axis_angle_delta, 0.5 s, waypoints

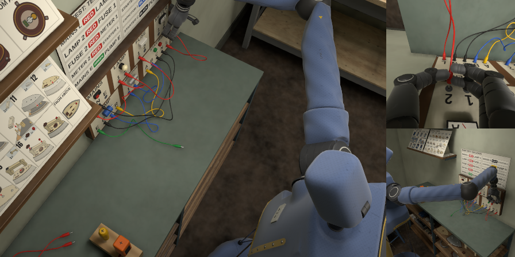R 792 -710 246, 24 -2 -97, 9 100 0, 1, tips 0 -14 159, 15 9 160, -15 11 160. Base. Camera 353 367 1489, 12 -47 -87, -92 -37 7

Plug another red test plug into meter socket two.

position: 0.9 -0.2 -0.2; rotation: -0.05 0.95 0.30 0.2; gripper: 0.0; thumb: 0.0 1.1 -0.6; index: 0.0 -0.8 -0.5; middle: 0.0 -0.9 -0.5
base: 0.0 0.0 0.0
